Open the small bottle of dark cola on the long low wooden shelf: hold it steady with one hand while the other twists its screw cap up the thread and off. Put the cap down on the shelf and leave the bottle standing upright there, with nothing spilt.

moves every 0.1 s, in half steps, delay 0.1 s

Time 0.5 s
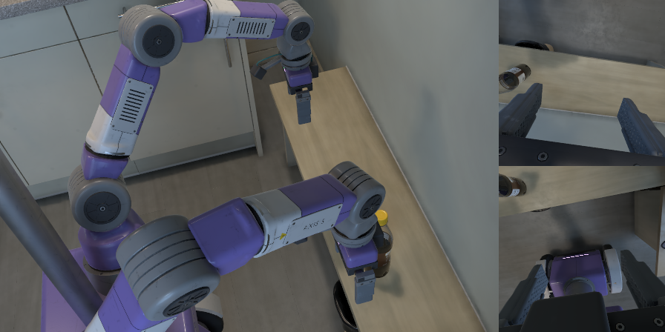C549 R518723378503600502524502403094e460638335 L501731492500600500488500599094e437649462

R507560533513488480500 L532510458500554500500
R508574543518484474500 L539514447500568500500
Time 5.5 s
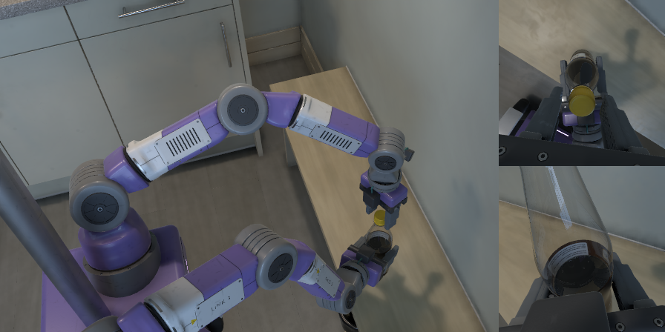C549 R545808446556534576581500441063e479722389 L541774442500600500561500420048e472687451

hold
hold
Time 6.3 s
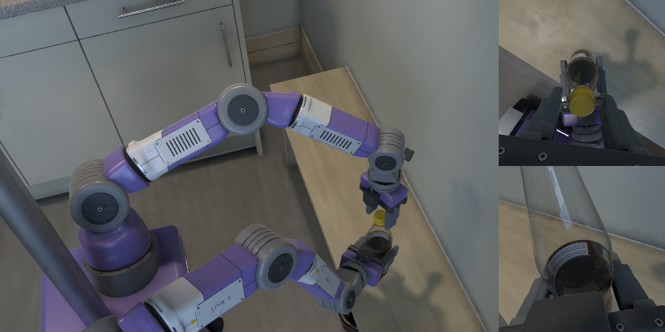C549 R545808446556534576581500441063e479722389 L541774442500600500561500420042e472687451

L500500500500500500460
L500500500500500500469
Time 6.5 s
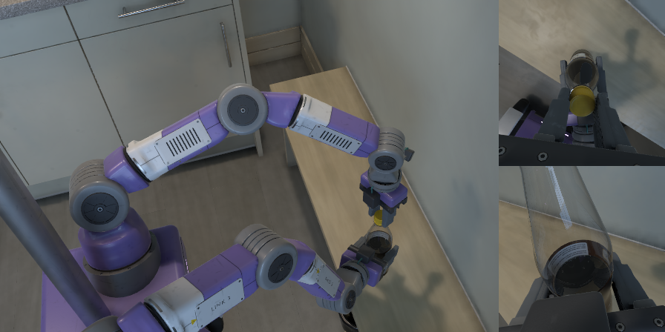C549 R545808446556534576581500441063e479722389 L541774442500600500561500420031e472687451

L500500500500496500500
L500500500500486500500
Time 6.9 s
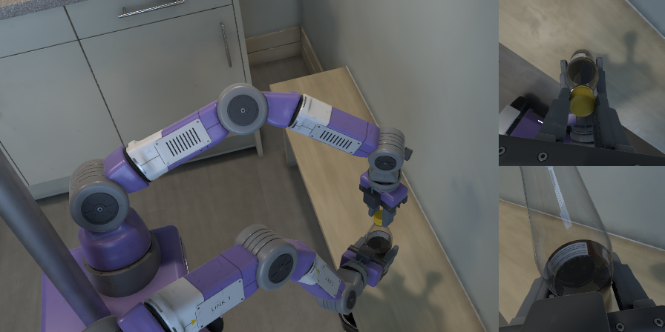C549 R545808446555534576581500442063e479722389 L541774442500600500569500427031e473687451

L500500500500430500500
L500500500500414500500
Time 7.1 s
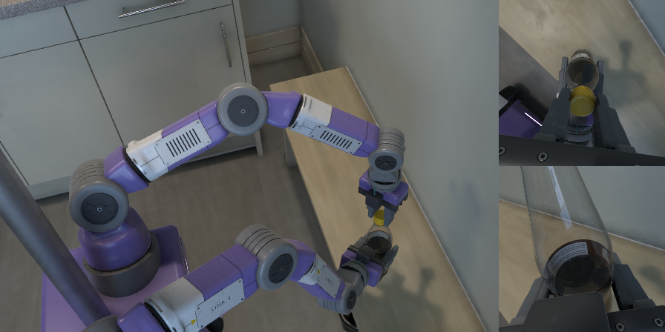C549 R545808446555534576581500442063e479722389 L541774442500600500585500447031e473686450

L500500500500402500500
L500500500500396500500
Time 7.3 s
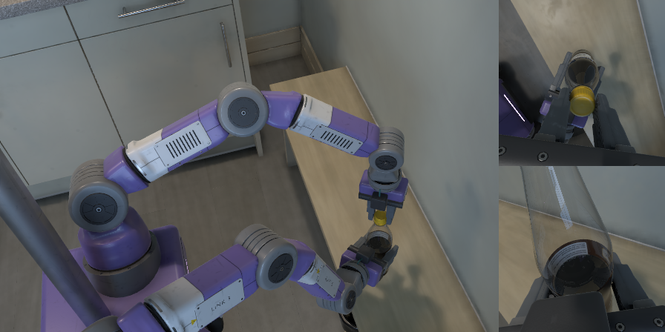C549 R545808446555534576581500441063e479722389 L541774442500600500598500480031e473685448

L499500498500396500500
L500500500500396500500
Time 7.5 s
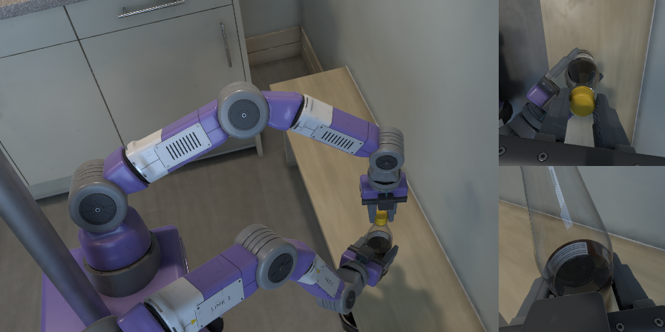C549 R545808446555534576581500441063e479722389 L541774442500600500598500520031e473684446

L500500500500396500500
L500500500500396500500
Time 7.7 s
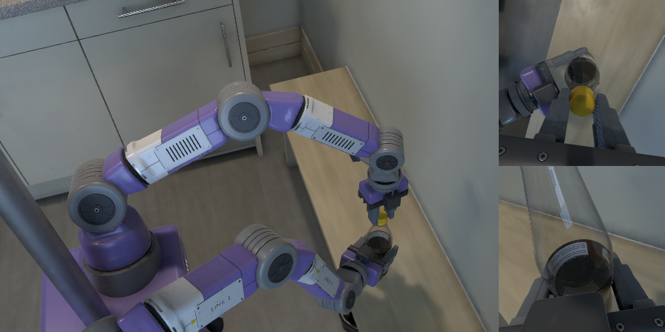C549 R545808446556534576581500441063e479722389 L541774442500600500583500556031e474683444

L500500500500396500500
L500500500500396500500
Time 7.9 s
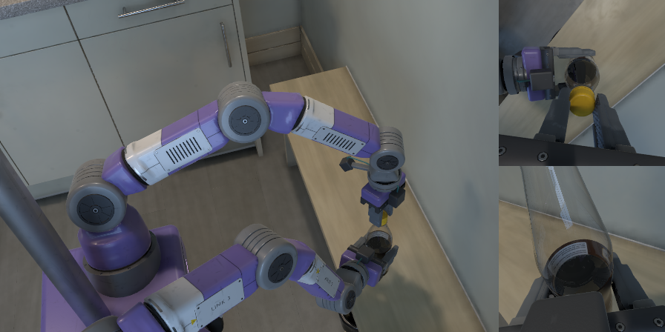C549 R545808446556534576581500441063e479722389 L542774442500600500556500583031e474682442

L500500500501396502500
L500500500500398500500
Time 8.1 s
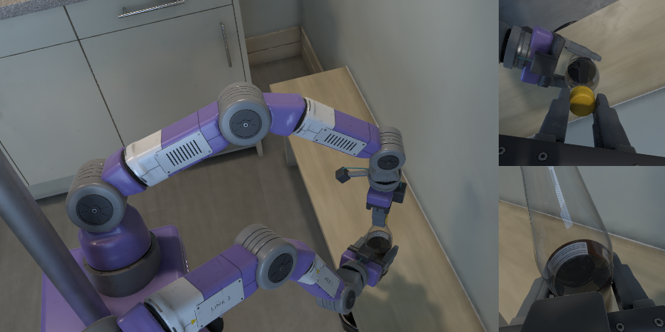C549 R545808446555534576581500441063e479722389 L542774442500600500520500598031e474682440

L498500499500398500500
R500500500 L498500501500396500500
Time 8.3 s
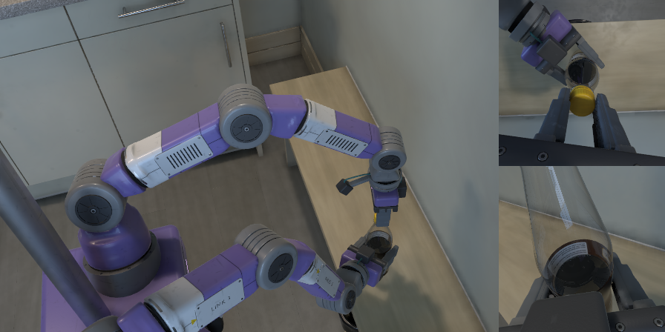C549 R545807446556534576581499441063e479722389 L541773442501600500482500598031e474681438

L500500500500396500500
L500500500501396502500
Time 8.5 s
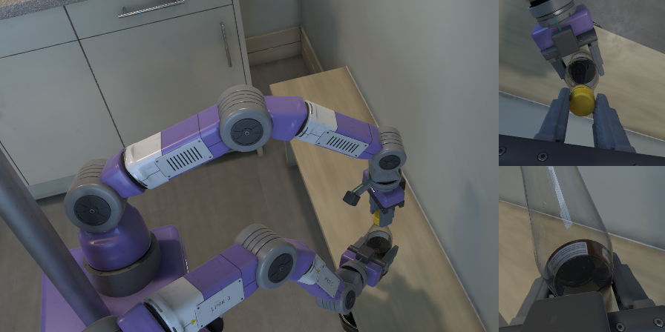C549 R545808446556534576581499441063e479722389 L541773442501600500445500584031e475680436

L499500498501396502500
L498500499500396500500
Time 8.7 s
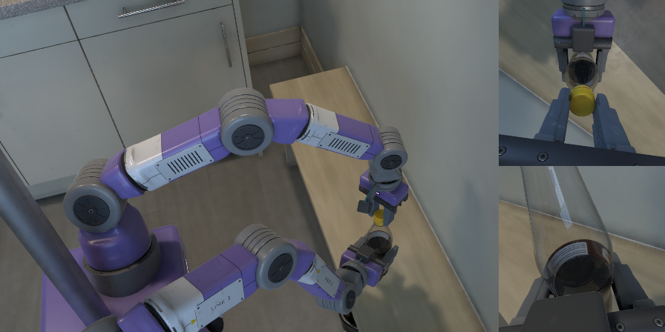C549 R545808446555534576581500441063e479722389 L542773442500600500417500556031e475680433

L498500501500396500500
L500500500500396500500
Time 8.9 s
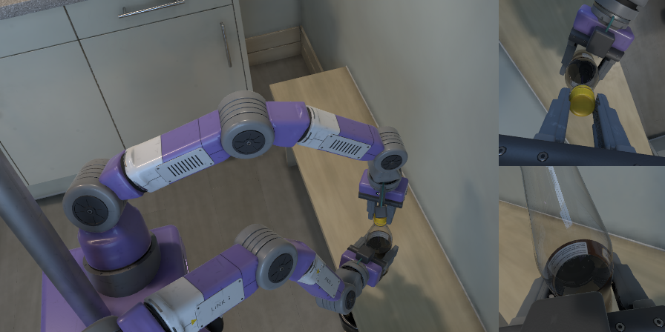C549 R545807446556534576581500441063e479722389 L541773442500600500402500520031e475680431

L500500500500398500500
L499500498500398500500
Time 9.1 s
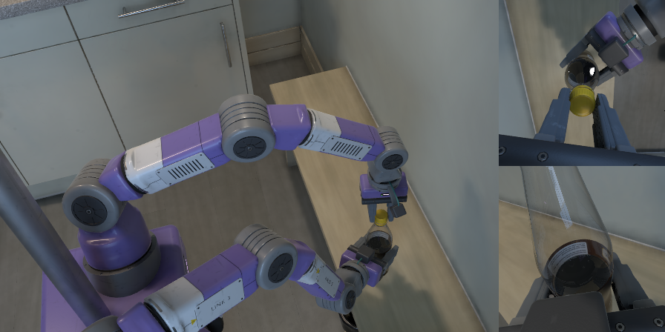C549 R545808446555534576581500441063e479722389 L541773442500600500402500482031e476680429

L500500500500400500500
L500500500500412500500
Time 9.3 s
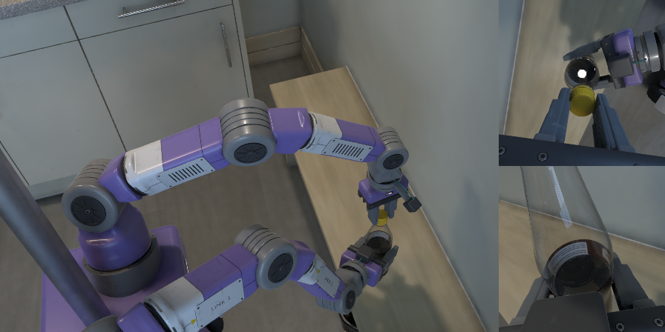C549 R545808446555534576581500441063e479722389 L541773442500600500415500447031e476680426

L500500500500428500500
L500496500500450500500
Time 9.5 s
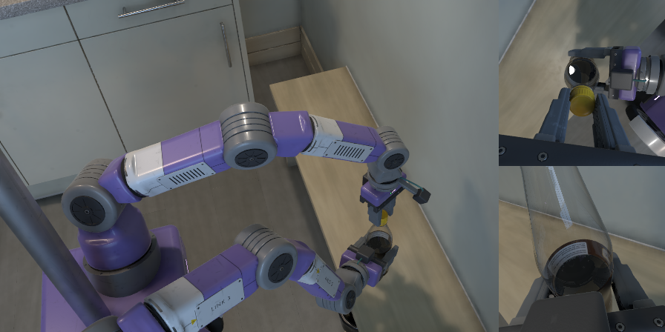C549 R545808446556534576581500441063e479722389 L541773442500600500433500425031e476681425

L500492500500468500500
hold
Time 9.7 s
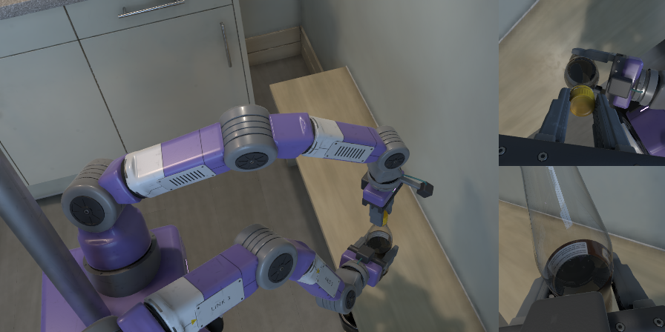C549 R545808446556534576581500441063e479722389 L541772442500600500444500417031e476681424

L500498500500496500500
hold
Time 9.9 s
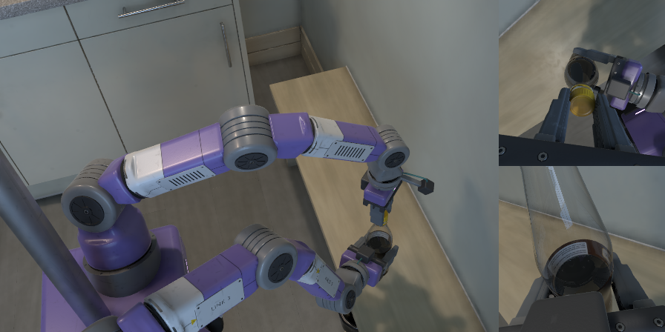C549 R545808446556534576581500441063e479722389 L541772442500600500445500416031e476680424

hold
L500490500
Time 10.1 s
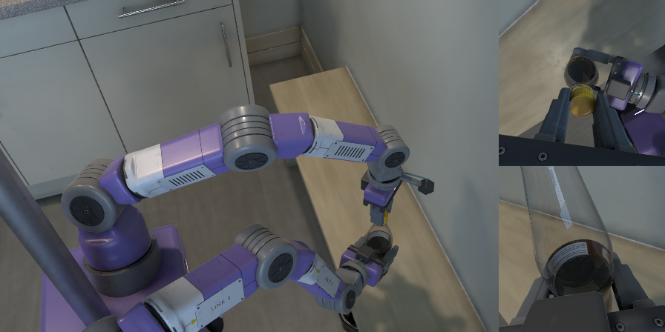C549 R545808446556534576581500441063e479722389 L541772442500600500445500416031e476680424

L499480504
L494464516
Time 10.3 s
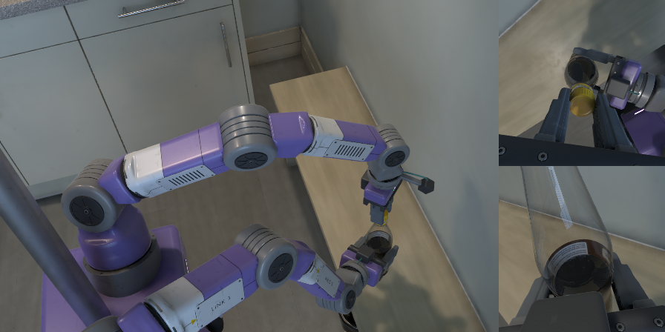C549 R545808446556534576581500441063e479722389 L541770442500600500445500416031e476679424

L486456531
L474464557
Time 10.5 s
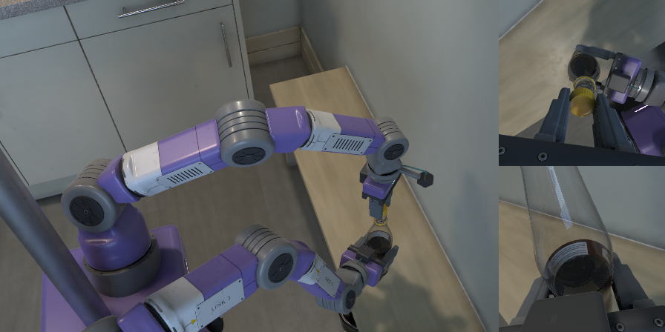C549 R545808446556534576581500441063e479722389 L540765445500600500445500416031e474676425

L466486580
L463514589
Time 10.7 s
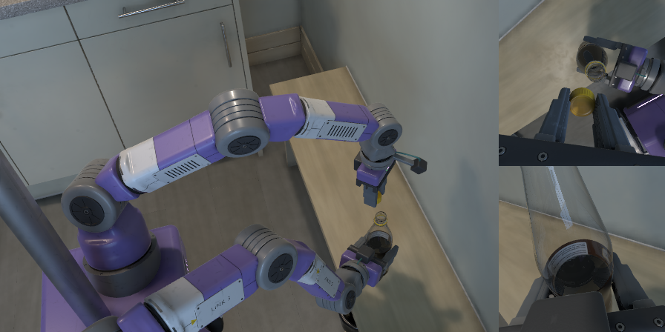C549 R545808446556534576581500441063e479722389 L536763454500600500445500416031e473673430

L465538584
L469562573
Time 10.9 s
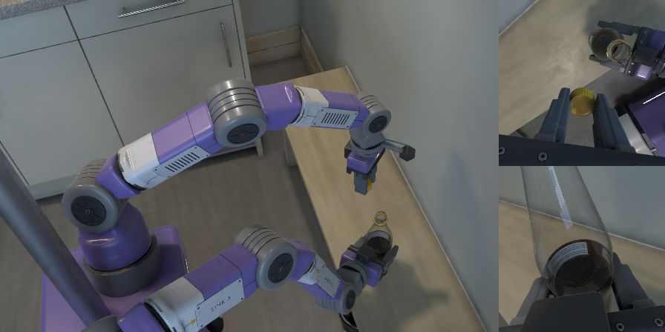C549 R545808446556534576581500441063e479722389 L532767463500600500445500416031e472674435

L474580561
L481592545
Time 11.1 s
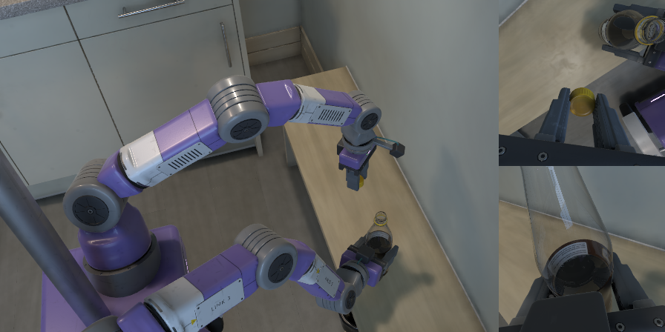C549 R545808446556534576581500441063e479722389 L529776470500600500445500417031e473678440

L488596532500500500500
L492600523
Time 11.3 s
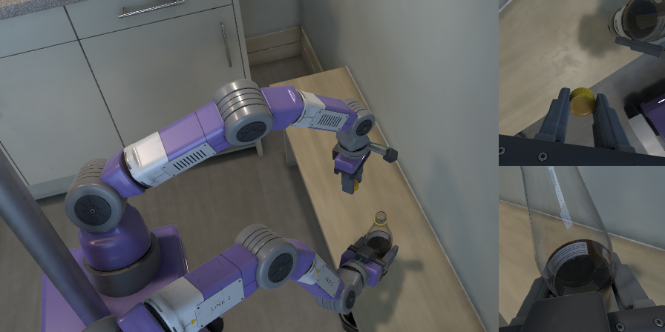C549 R545808446556534576581500441063e479722389 L528786473499600500445500417031e475685443

L492602517
L494602510
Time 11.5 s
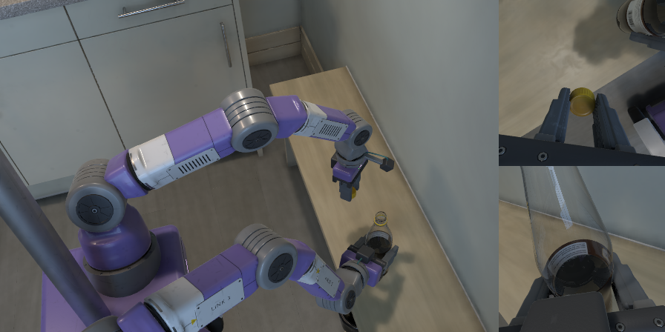C549 R545808446556534576581500441063e479722389 L527798475499600500445499417031e476694445

L499596504
L501588502
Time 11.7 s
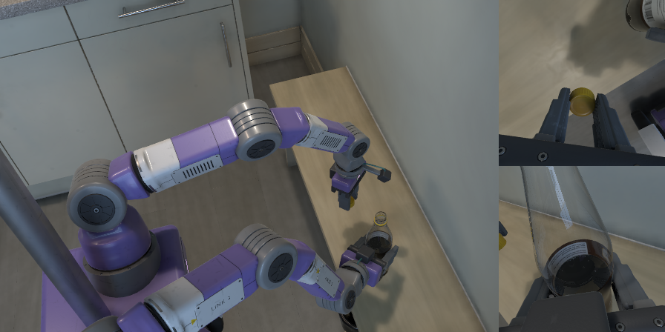C549 R545808446556534576581500441063e479722389 L527808476499600500445499416031e477703447

L501578502
L498568501
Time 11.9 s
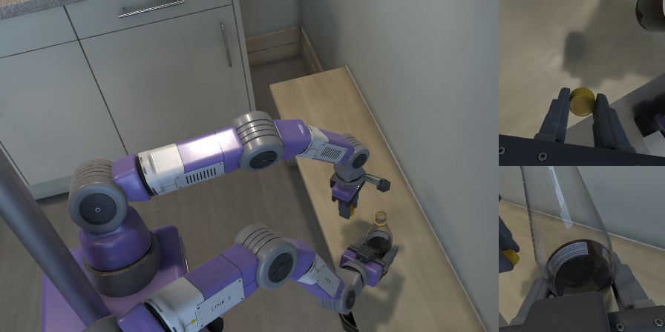C549 R545808446556534576581500441063e479722389 L527817476499600500445500416031e477711447

L498556501
L500544500
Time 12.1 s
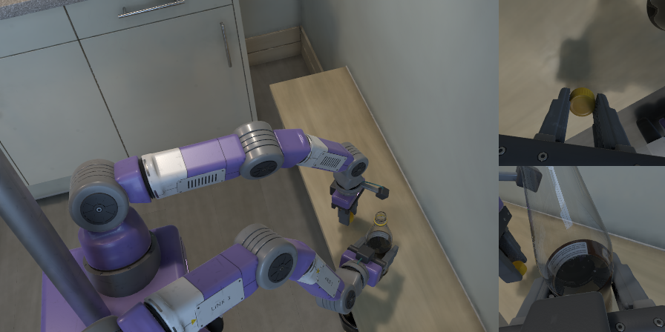C549 R545808446556534576581500441063e479722389 L527823476499600500445500417031e476718448

L500534500
L500524500
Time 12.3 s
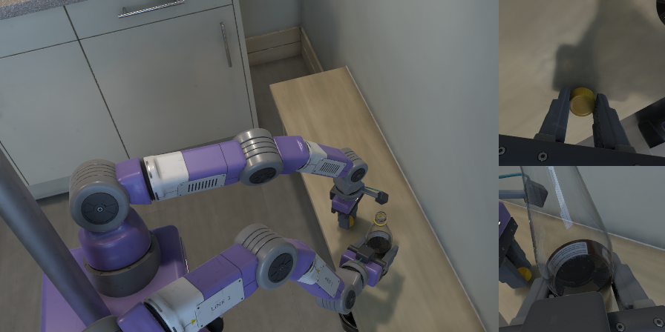C549 R545808446556534576581500441063e479722389 L527827476499600500445500416031e475722448

L501514502
L502506501
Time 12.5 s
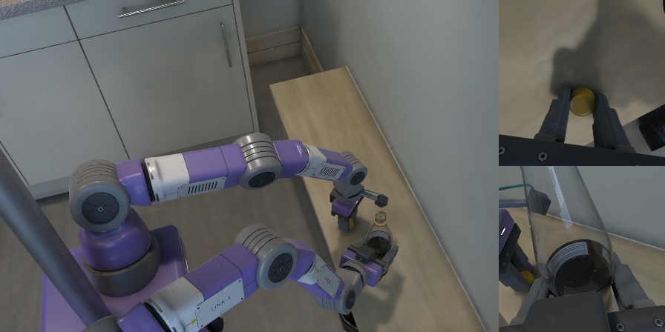C549 R545808446556534576581500441063e479722389 L527829476500600500445500416031e474725448

hold
hold
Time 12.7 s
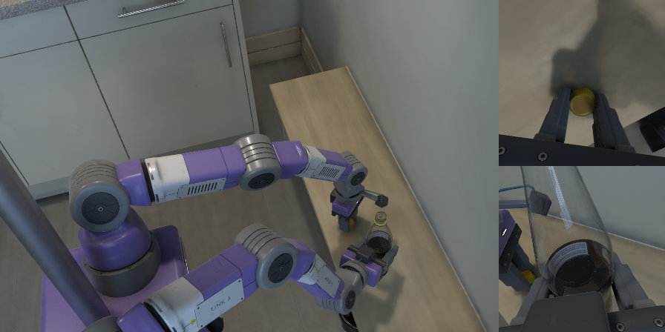C549 R545808446556534576581500441063e479722389 L527829476500600500445500416031e474725448

R500500500500500500521 L499502498500500500521
hold
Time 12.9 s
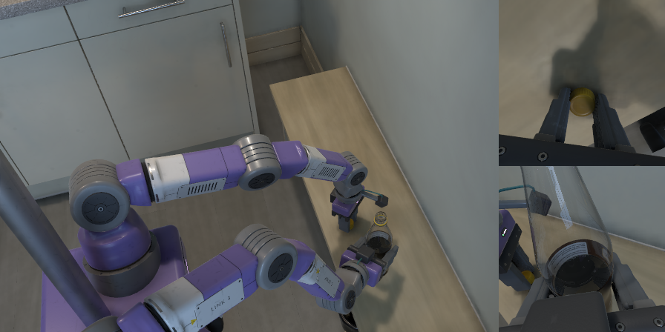C549 R545808446556534576581500441063e479722389 L527829476500600500445500416031e474725448

hold
hold
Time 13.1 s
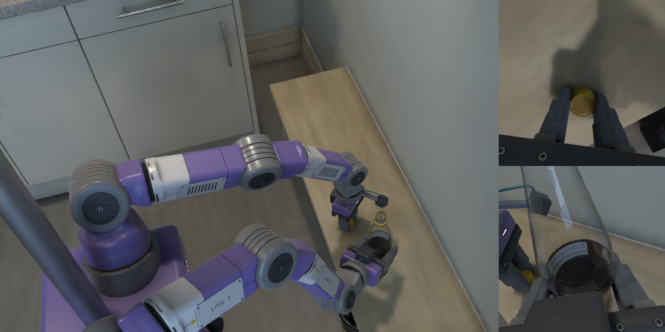C549 R545808446556534576581500441065e479722389 L527829476500600500445500416039e474725448

hold
hold
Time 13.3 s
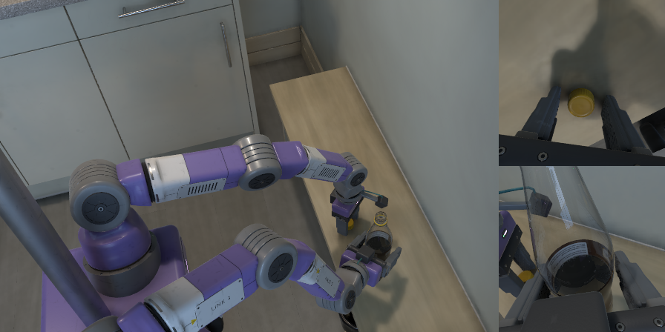C549 R545807446556534576581500441084e479722389 L527829476500600500445500416052e474725448

R499500498500500500510 L500498500500500500520
R496498493 L501490502
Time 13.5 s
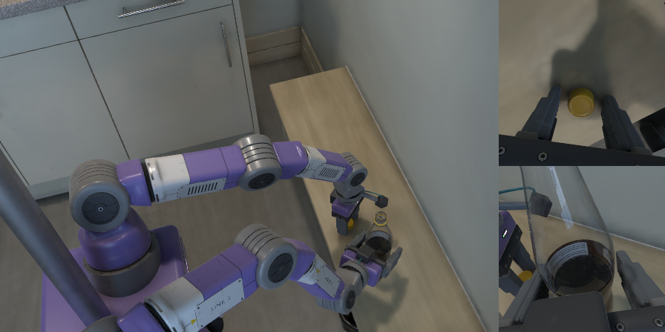C549 R545807446556534576581500441094e479722389 L527829476500600500445500416066e475725448

R487494483 L501476502500500500524
R474490468 L499452502
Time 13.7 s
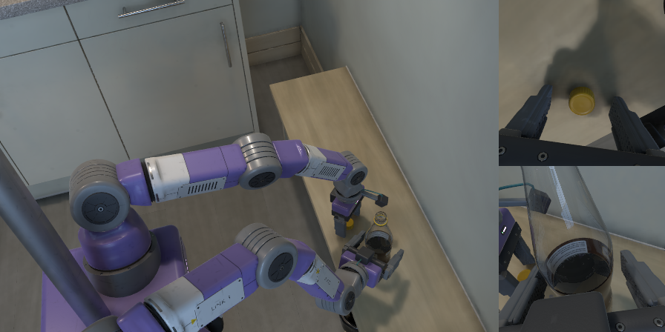C549 R543807444556534576581500441094e479720389 L527827476500600500445500416086e475722448

R466486451 L497430505500500500508
R456482438e500462506 L494414510
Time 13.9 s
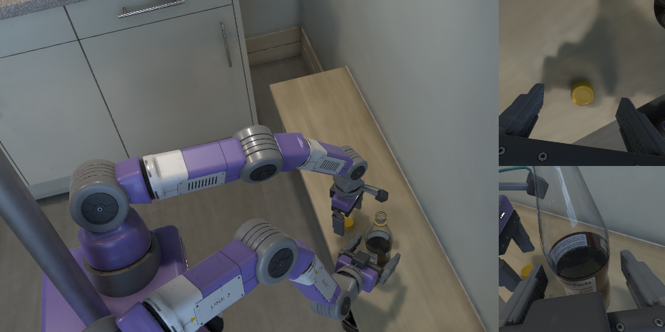C549 R540806439556534576581500441094e480716389 L527820477500600500445500416094e476713448

R450480431 L492406517
R449480429 L490406524
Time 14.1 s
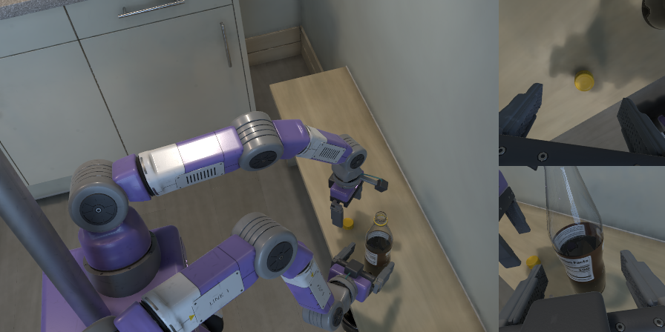C549 R534803432556534576581500441094e479712390 L526809479500600500445500416094e476703448

R453480434 L490414524
R464486452 L491438519
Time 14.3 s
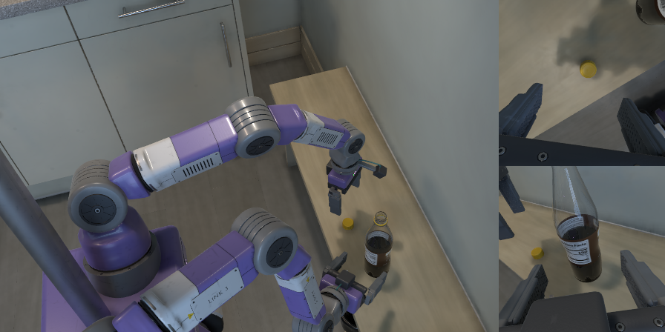C549 R529801424556534576581500441094e480709389 L525800481500600500445500417094e475695449

R477492469 L494460514
R490496486 L496482509
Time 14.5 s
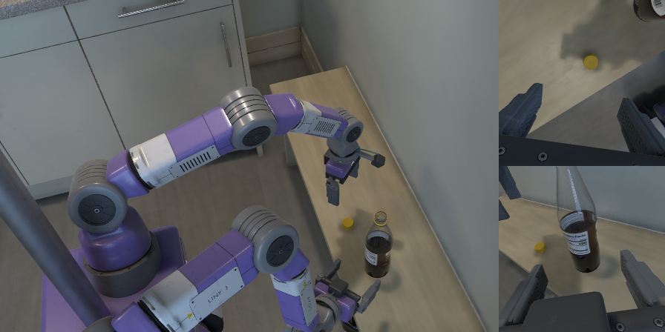C549 R526800421556534576581500441094e481707389 L524795483500600500445500416094e474691449

R499498496 L499494502
hold
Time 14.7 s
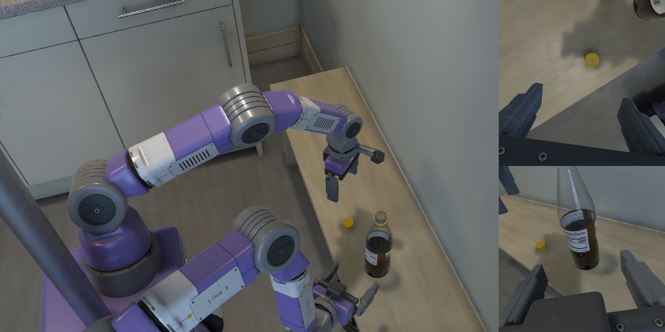C549 R526800420556534576581500441094e481707389 L524794483500600500445500416094e474691450

hold
hold
